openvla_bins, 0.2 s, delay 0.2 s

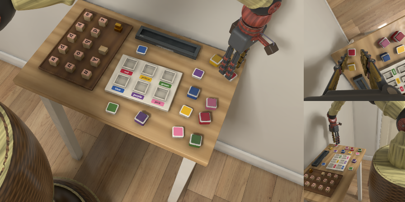R 252 -107 983, -5 50 86, -75 55 -36, 44. Base. Camera 849, 4 -50 -87

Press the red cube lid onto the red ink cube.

128 128 128 128 128 128 85 128 128 128
